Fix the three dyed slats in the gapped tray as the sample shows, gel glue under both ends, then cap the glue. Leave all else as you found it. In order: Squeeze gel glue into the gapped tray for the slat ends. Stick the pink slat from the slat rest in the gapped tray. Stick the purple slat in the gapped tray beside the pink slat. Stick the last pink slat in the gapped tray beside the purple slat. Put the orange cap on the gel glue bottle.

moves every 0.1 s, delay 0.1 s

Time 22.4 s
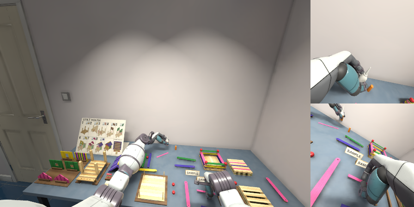C517 R575671373500600500533500594000t524545633i527570636m509554586e579644238 L526657472587550498498500400021t522464653i530424655m506422655e447637337

R500478500
R500485500
R500493500
hold
hold
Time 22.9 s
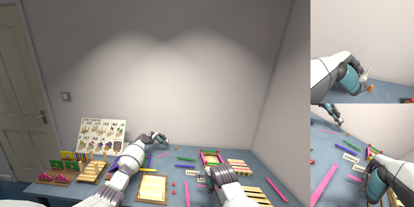C517 R575664373500600500533500594000t524545633i527570636m509554586e580642240 L526657472587550498498500400021t522464653i530424655m506422655e447637337

R509497489500501500500 L509498489503501505500
R519494476500502500500 L520496477506503511500
R530491463500503500500e532498468 L531494463509505516500
R536488456500504500500e542494461 L537492455511506519500
R540486452500504501500e531500459 L541492451512507522500t500495499m500503498
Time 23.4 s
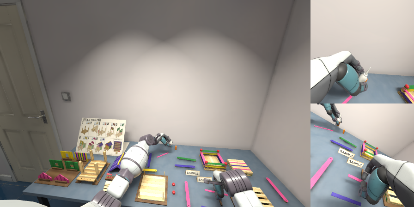C517 R585661362501600500536499593000t524545633i527570636m509554586e587643231 L535656460576565500492510401021t522464653i530424655m506422655e445641332

R540488450499504501500e518507458 L543495450511508523500
R540486451499505501500 L543493450511508522500
R541486451499505500500 L543494449512507522500
R541487450499504500500 L544495449512507523500
R541486449499504500500 L546495450512508524500
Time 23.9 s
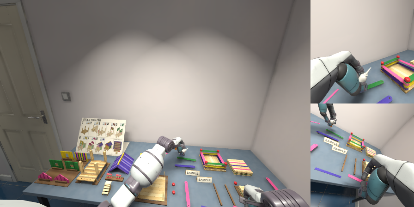C517 R608653332500600500544499590000t524545633i527570636m509554586e602644204 L558654431540591513470526408021t522464653i530424655m506423654e449648324

R542486450499505501500 L548494452513508524500
R541487451499505501500 L549495453513508525500
R541487451500504500500e518488454 L551495455513508526500
R541486450500504500500e517485453 L552495457513508527500
R541487450499505500500e515485454 L554496458514508527500
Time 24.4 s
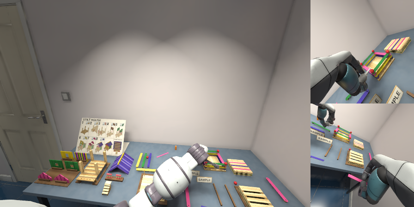C517 R630645305500600501551499586000t524545633i527570636m509554586e610639179 L583651406499594534445528422021t522464653i530424655m506423654e468645325

R540487450499505500500 L556497459515509528500
R540488450499504501500 L557498462515509529500
R541486451500504501500 L558497464515509529500
R539487453500504500500 L559498465515509529500
R535488457500504500500 L558499466515509529500e562471491
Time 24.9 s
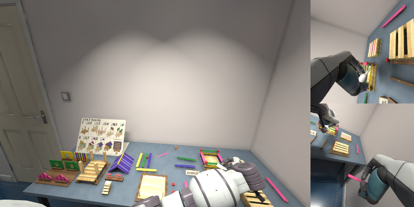C517 R651638279500600500558500581000t524545633i527570636m509554586e615629155 L611649387462568562422512439021t522464653i530424655m506423654e500634324

R527490467499503500500 L553498470514509526500e557470488
R519494477499502500500 L546499474512508523500e550474484
R509497489 L534501480509506518500e538480485
R502499497500501500500 L523501486506504512500e525484492
L511499494503503505500e511490499
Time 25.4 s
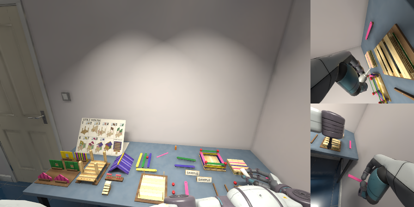C517 R659635268500600500561500579000t524545633i527570636m509554586e616625146 L632647375450535579414492449021t522464653i530424655m506423654e524621317

R499500501 L503499499
hold
hold
hold
hold
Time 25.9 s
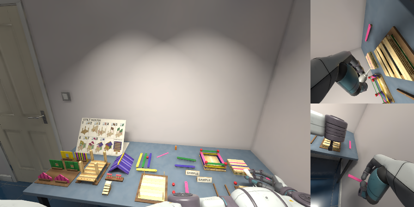C517 R659635268500600500561500579000t524545633i527570636m509554586e616625146 L634646375451534580414492450021t522464653i530424655m506423654e524620317

L500501500
L500501500
hold
hold
L492508500m500502500
L482516499
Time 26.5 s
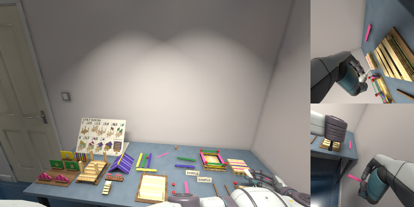C517 R659635268500600500561500579000t524545633i527570636m509554586e616625146 L634647375451534580414492450021t522464653i530424655m506423654e524621317

L474523500
L474522501
L479519500
L487514499
L494510500
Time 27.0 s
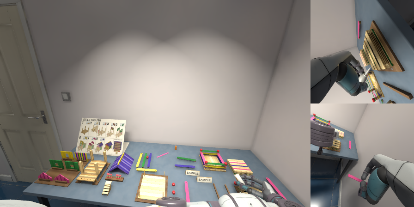C517 R659635268500600500561500579000t524545633i527570636m509554586e616625145 L622658374451535580413492451021t522464653i530424655m506422654e512630320

L498510500500499501500
L500506500
hold
hold
hold
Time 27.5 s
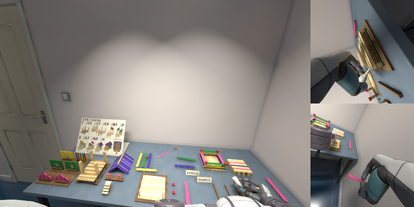C517 R659635268500600500561500579000t524545633i527570636m509554586e616625146 L621661375450534580414491450021t522464653i530424655m506422654e512630319

hold
L500499499
L499495494
L498492489
L498495485
L498500484
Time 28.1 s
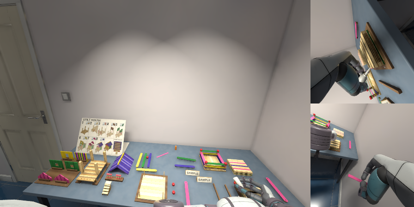C517 R659635268500600500561500579000t524545633i527570636m509554586e616625146 L620659371450534580414491450021t522464653i530424655m506422654e511631318

L499505489
L500507495e500501500
L500506499
hold
hold
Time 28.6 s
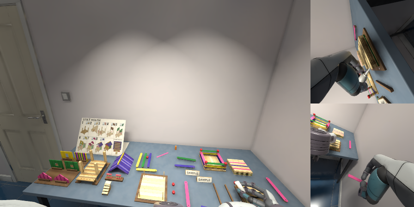C517 R659635268500600500561500579000t524545633i527570636m509554586e616625145 L619661367450534580414491450021t522464653i530424655m506422654e511632318

hold
hold
L501498500
L504491500
L509484499
L523485497
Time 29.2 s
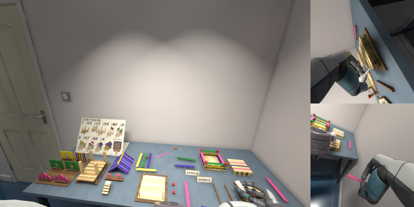C517 R659635268500600500561500579000t524545633i527570636m509554586e616625145 L621658367450534580414491450021t522464653i530424655m506422654e513631318

L537490495e536479487
L546492492e544466489
L546491493e545457493
L536492496e536462494
L524495497499501499500e524473494
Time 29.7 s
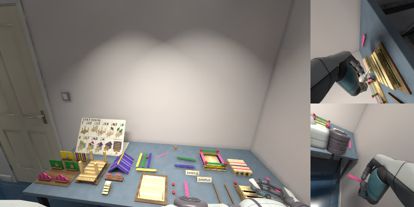C517 R659635268500600500561500579000t524545633i527570636m509554586e616625146 L641652365449533580414491449021t522464653i530424655m506422654e534613312

L511497499e511486498
L503498500
hold
hold
hold
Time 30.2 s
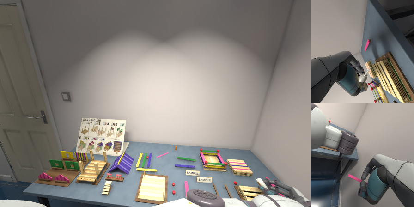C517 R659635268500600500561500579000t524545633i527570636m509554586e616625146 L645652364450534580414491450021t522464653i530424655m506422654e538610311

hold
hold
L500499500
hold
hold
hold
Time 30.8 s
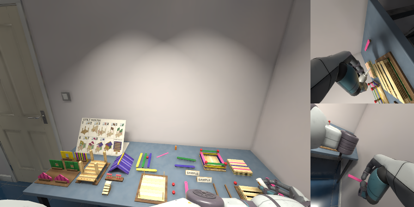C517 R659635268500600500561500579000t524545633i527570636m509554586e616625146 L645652364450534580414491450021t522464653i530424655m506422654e537610311

L500509501e502498500
L500517501e503496500
L499518502e503496499
L499513501e502497499
L499511501e502498499
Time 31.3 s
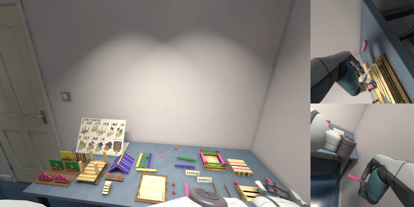C517 R659635268500600500561500579000t524545633i527570636m509554586e616625146 L645658365450534580414491450021t522464653i530424655m506422654e539608311

L500509500e502498500
L500505500
hold
hold
hold
hold
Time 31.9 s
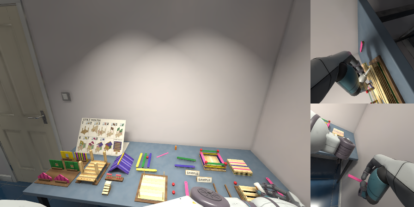C517 R659635268500600500561500579000t524545633i527570636m509554586e616625146 L645661365450534580414491450021t522464653i530424655m506422654e539608311

L500499501
L501495505e502493504
L502492510t499495499e503487508
L502494515e504488506
L501500517
L501504512
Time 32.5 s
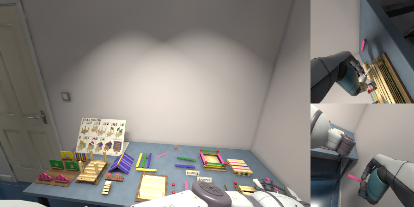C517 R659635268500600500561500579000t524545633i527570636m509554586e616625146 L646658371450534580414491450021t521464653i530424655m506422654e541603313

L501508504
L500506500
hold
L500500500
hold
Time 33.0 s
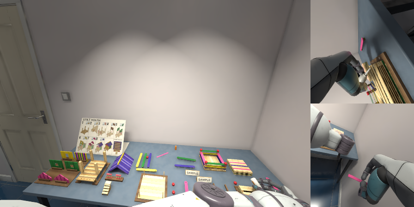C517 R659635268500600500561500579000t524545633i527570636m509554586e616625146 L646660372450534580414491450021t521464653i530424655m506422654e541604311

hold
L500498501
L501489504
L501480509
L502479515
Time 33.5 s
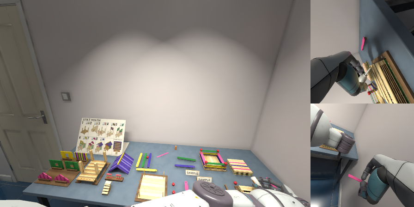C517 R659635268500600500561500579000t524545633i527570636m509554586e616625146 L646657373450534580414491450021t521464653i530424655m506422654e541603312

L502484519
L501491513
L500497505
hold
hold
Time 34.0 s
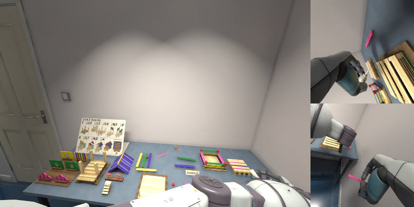C517 R659635268500600500561500579000t524545633i527570636m509554586e616625146 L647652379450534580414491450021t521464653i530424655m506422655e541600315

L500507491
L499515484
L498518482
L498514488
L499511493
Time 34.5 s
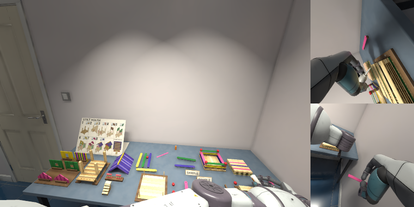C517 R659635268500600500561500579000t524545633i527570636m509554586e616625146 L646658373451534580414491450021t521464653i530424655m506422655e541603313

L500510497
L500506499
hold
hold
Lt501495499m500503499
hold
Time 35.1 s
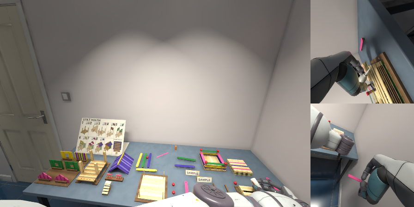C517 R659635268500600500561500579000t524545633i527570636m509554586e616625146 L646661372450534580414491450021t521464653i530424655m506422655e541604311

L501499501
L501495505
L501492510
L502494515
L502500517
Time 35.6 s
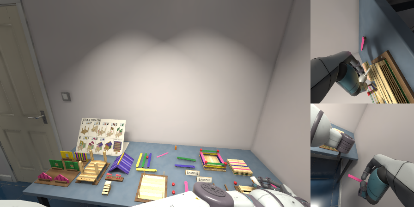C517 R659635268500600500561500579000t524545633i527570636m509554586e616625146 L646658375450534580414491450021t522464653i530424655m506423654e542603311

L501505511
L501507505
L500505501
hold
hold
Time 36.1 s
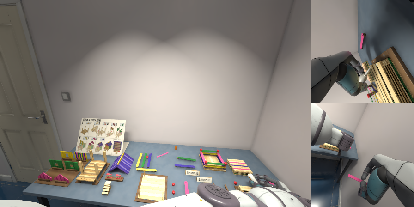C517 R659635268500600500561500579000t524545633i527570636m509554586e616625146 L647661379450534580414491450021t522464653i530424655m506423654e543602309

hold
hold
L500500500
L495496501
L488491502e483501525
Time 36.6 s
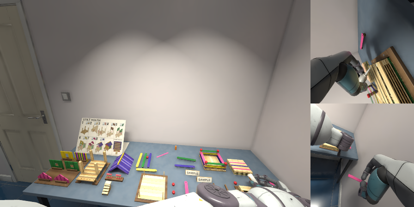C517 R659635268500600500561500579000t524545633i527570636m509554586e616625146 L646660379451534580414491450021t522464653i530424655m506423654e542603311

L474493505
L462497506
L455500507
L457499506
L466499504
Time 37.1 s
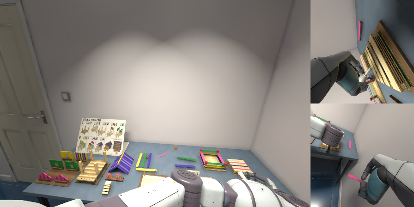C517 R659635268500600500561500579000t524545633i527570636m509554586e616625145 L628658381451535580413492451021t522464653i530424655m506423654e521608332

L476501503
L487505501e491501506
L495508501
L500505501
L500503500
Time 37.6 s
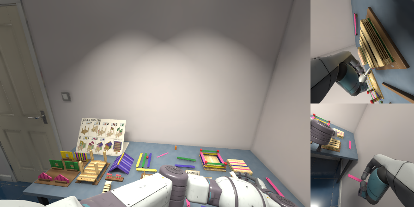C517 R659635268500600500561500579000t524545633i527570636m509554586e616625146 L621661383451534580414491450021t522464653i530424655m506423654e515610336

hold
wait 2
L500499499
L499495495
L498492489
L497494479
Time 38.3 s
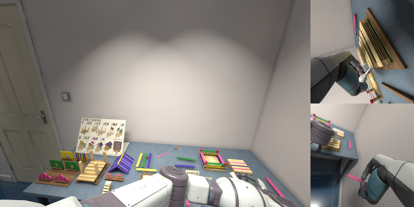C517 R659635268500600500561500579000t524545633i527570636m509554586e616625146 L621659381451534580414491450021t522464653i530424655m506423654e514610336

L496498471
L497501473
L498502480
L499505489
L499507496
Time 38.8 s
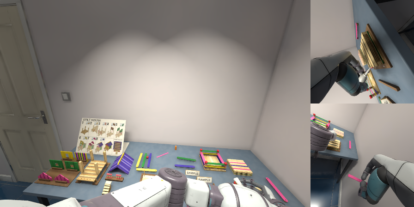C517 R659635268500600500561500579000t524545633i527570636m509554586e616625146 L619659369451534580413491451021t522464653i530424655m506423654e514613334

L499505500
L500502500
hold
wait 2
L500499501
L504490502e504492503
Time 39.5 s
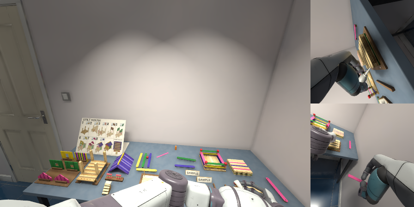C517 R659635268500600500561500579000t524545633i527570636m509554586e616625146 L619660369450534580414491450021t522464653i530424655m506423654e514613334

L510479504
L522472509t499495499
L532474512
L532477512
L524483509
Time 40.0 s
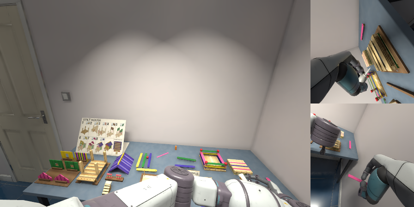C517 R659635268500600500561500579000t524545633i527570636m509554586e616625146 L630649373450534580414491450021t521465653i530424655m506423654e525605331

L513491505
hold
hold
hold
L492508505
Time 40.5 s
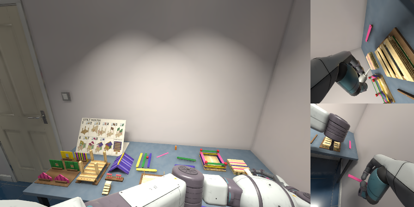C517 R659635268500600500561500579000t524545633i527570636m509554586e616625146 L634646375450534580414491450021t521465653i530424655m506423654e527603329

L483517510e484507511
L475524515e478510514
L474525516e477511513
L478522513
L486515508
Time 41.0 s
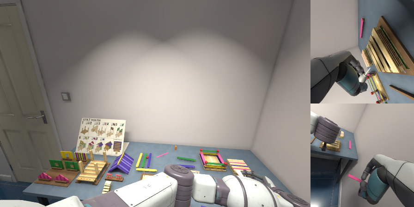C517 R659635268500600500561500579000t524545633i527570636m509554586e616625145 L625654380450534580414491450021t521465653i530424655m506423654e519607334

L494511504
L497511501
L499507500
hold
hold
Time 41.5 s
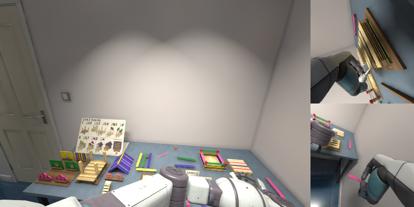C517 R659635268500600500561500579000t524545633i527570636m509554586e616625146 L621661382450534580414491450021t521465653i530424655m506423654e515610335

hold
hold
L500499499
L500495495
L499491490
L497493479
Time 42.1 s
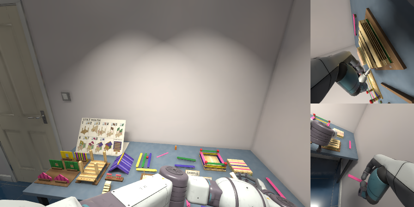C517 R659635268500600500561500579000t524545633i527570636m509554586e616625146 L621659381451534580414491450021t521465653i530424655m506423654e515610336

L495498471
L496501473
L498502481
L499506489e503501497
L499508495
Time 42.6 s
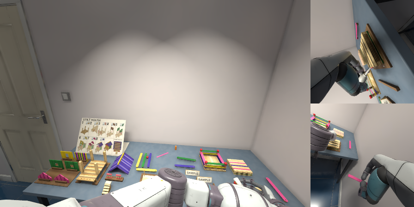C517 R659635268500600500561500579000t524545633i527570636m509554586e616625146 L619658370451534580413491451021t521465653i530424655m506423654e514612335

L500505500
L500502500
hold
hold
hold
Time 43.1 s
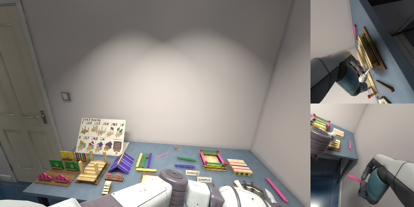C517 R659635268500600500561500579000t524545633i527570636m509554586e616625146 L619661368450534580414491450021t521465653i530424655m506423654e514613334

L500499500
L500492500
L501484501
L504477503
L506475504
L506477504
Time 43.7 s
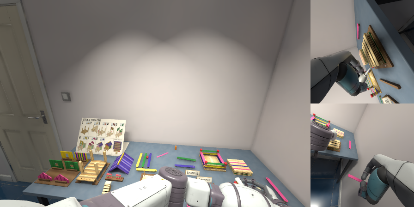C517 R659635268500600500561500579000t524545633i527570636m509554586e616625146 L620653369451534580414491450021t521465653i530424655m506423654e515609336

L505482503
L503491501
hold
hold
hold
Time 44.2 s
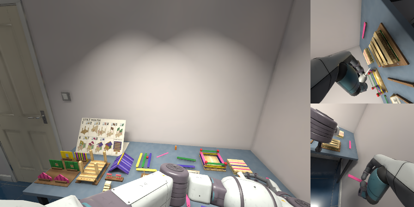C517 R659635268500600500561500579000t524545633i527570636m509554586e616625146 L622647370450534580414491450021t521465653i530424655m506423654e516607336

R497503512500498500500 L490499511497498494500e487499510
R493507526500496500500 L479498523494496487500e471502519
R489510542500495499500 L467497536490494481500e454506525
R487512551500494499500 L460498543487493477500e443509527
R485513556500493500500 L455496549486492474500e435509526
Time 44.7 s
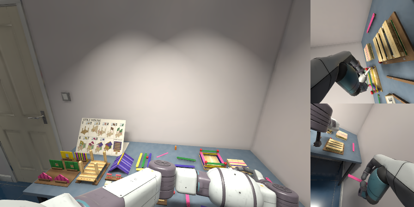C517 R656639281500600500556500583000t524545633i527570636m509554586e617628155 L612647381455553572417503445021t521465653i530424655m506423654e505609343

R485514557500492500500 L454497549486492473500e431509522
R485514557500492499500 L454496549486492473500e431507517
R486514557500492499500 L453497548486492473500e432507512
R485514557501492500500 L452498549486492473500e432505508
R485515557501492500500 L452500549486492473500e434504504
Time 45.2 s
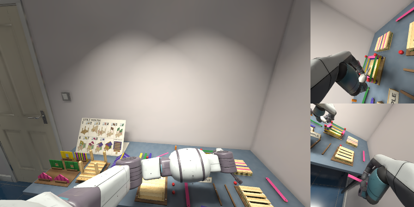C517 R648647315499600499542501591000t524545633i527570636m509554586e616633187 L587647408485588544435525428021t521465653i530424655m506423654e462613355

R486515557501493499500 L452499549486492473500t501495499e437502501
R486515557501493499500 L452500548486493473500e440501498
R485514557501492500500 L452500549486493473500e444499495
R486515556501492500500 L452502549486492473500e450499493
R488518550501493499500 L452502548485492472500e456498492
